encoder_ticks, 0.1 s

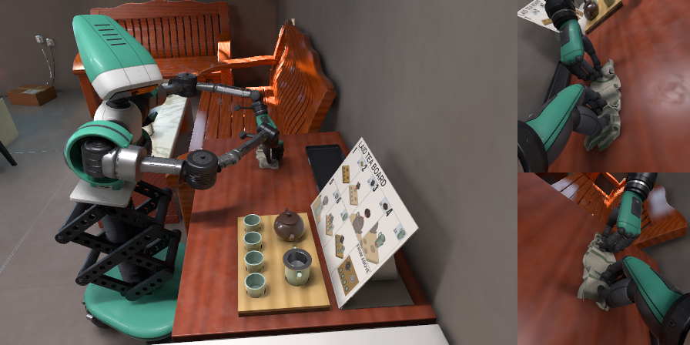R joints 92 7 -83 62 96 -54 -31, 592 128 17, 1 3 -100, 21 98 3, 1, tips 17 45 121, 21 61 125, 4 60 125, -13 58 122, -28 59 109. L joints 91 61 -84 83 116 -62 -59, 578 263 16, 1 0 -100, -32 95 0, 1, tips 16 -42 121, 22 -58 124, 4 -58 124, -13 -56 122, -28 -57 109. Torso joints 153. Base. Camera 520 -1151 803, 2 84 -55, 100 -5 -4
3097,2132,1100,2748,3138,1435,1698,1,17,45,121,21,61,125,4,60,125,-13,58,122,-28,59,109,3086,2739,1096,2989,3364,1346,1376,1,16,-42,121,22,-58,124,4,-58,124,-13,-56,122,-28,-57,109,153,0,0,2048

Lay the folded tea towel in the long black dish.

3125,2133,1088,2756,3156,1429,1711,0,18,62,113,21,47,120,4,54,123,-13,56,122,-27,58,109,3103,2745,1102,3001,3362,1330,1393,0,18,-60,113,21,-46,120,4,-53,122,-12,-55,122,-28,-56,109,151,0,0,2048
